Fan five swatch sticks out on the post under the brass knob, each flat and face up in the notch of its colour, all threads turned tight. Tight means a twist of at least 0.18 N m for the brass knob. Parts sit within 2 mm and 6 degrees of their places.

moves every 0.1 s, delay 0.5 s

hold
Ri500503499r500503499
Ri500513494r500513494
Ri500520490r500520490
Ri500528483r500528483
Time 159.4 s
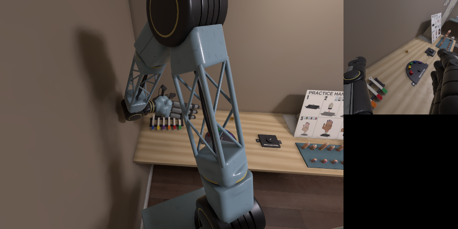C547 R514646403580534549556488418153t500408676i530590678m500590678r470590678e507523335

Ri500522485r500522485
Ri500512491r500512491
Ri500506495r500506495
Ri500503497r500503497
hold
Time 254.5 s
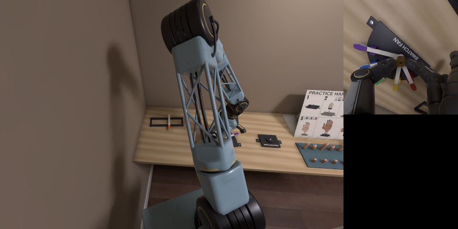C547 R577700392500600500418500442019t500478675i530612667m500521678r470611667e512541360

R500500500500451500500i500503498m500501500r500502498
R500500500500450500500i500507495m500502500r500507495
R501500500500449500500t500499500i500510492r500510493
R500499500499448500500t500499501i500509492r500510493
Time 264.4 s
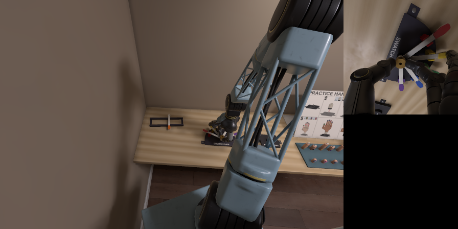C547 R577702392500600500469500595019t500477675i530603673m500519677r470603673e571528343

R500500501500518500500
R500500500500519500500
R500499500500518500500i500497501
R500499501500518500500
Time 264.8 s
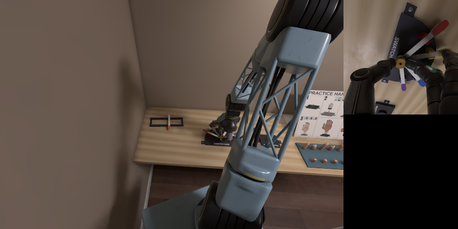C547 R577702392500600500479500598019t500478675i530599675m500519677r470599675e570528344

R500500501500518500500
R500499501500519500500
R500499501500519500500
R500500500500518500500
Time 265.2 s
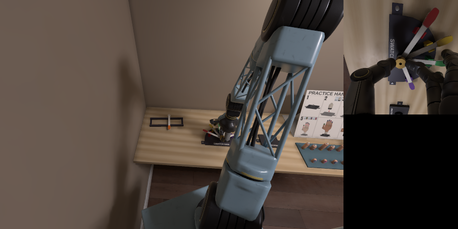C547 R577702392500600500505500600019t500478675i530597675m500519677r470597676e567528345

R500499500500518500500
R501499500500519499500
R501500500500519499500
R500500501500518500500
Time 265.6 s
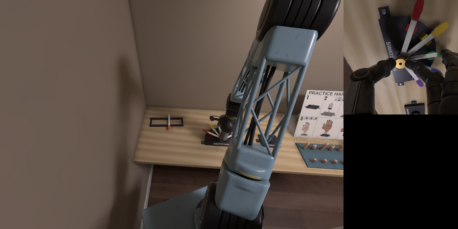C547 R577702392500600500531500595018t500477675i530595676m500519677r470597676e564528346

R500499501500518500500
R501499501499518500500
R500500501500519500500
R501500500500518500500
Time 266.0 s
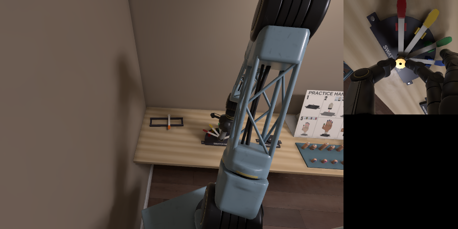C547 R577702392500600500555500583019t500477675i530595676m500519677r470597676e561528347

R501499500500513500500
R501500501500509500500
R501500500500507500500
R501499501500507500500
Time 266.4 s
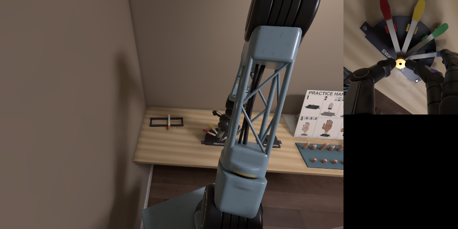C547 R577702392500600500575500566019t500477675i530595676m500519677r470597676e557528348

R501500501500507500500
R501500500500507500500
R501499500500507500500
R501500501500507500500
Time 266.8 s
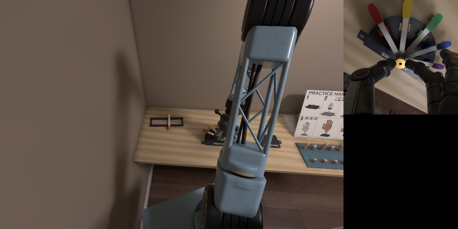C547 R577702392500600500586500551019t500477675i530595676m500519677r470597676e555528349

R501500501500507500500
R501500501499507500500
R501500501499506500500
R501500500500507500500
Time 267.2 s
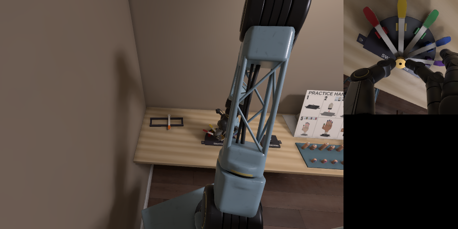C547 R577702392500600500590500543019t500477675i530595676m500519677r470597676e554528349

R501500500500507500500
R501500500500507500500
R501500500500507499500
R501500500500507499500
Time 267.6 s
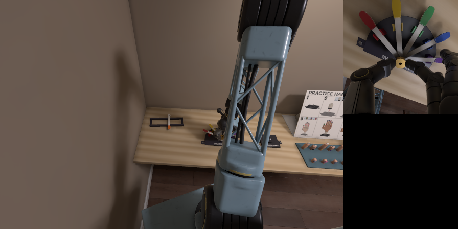C547 R577702392500600500593501536019t500477675i530595676m500519677r470597676e553528349

R501500501500507500500
R501500501500507500500
R500500500500500500500
hold
